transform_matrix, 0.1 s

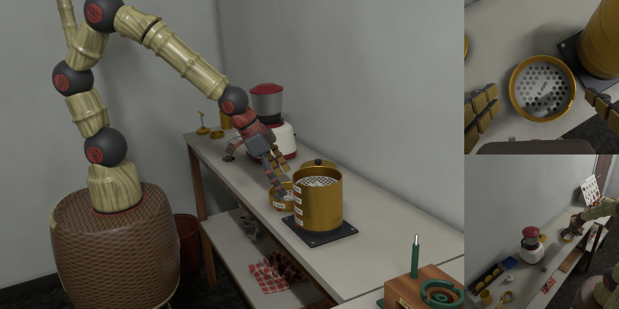R 531 -212 60, 42 -12 -90, -28 -96 0, 132. Base. Camera 262 -1224 574, 12 92 -36, 98 -17 -10
matrix: 0.864 -0.281 0.418 0.531 -0.255 -0.960 -0.119 -0.212 0.435 -0.004 -0.901 0.060; gripper: 0.132
base: 0.000 0.000 0.000

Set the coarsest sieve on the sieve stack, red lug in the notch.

matrix: 0.864 -0.281 0.419 0.535 -0.255 -0.960 -0.118 -0.213 0.435 -0.005 -0.900 0.045
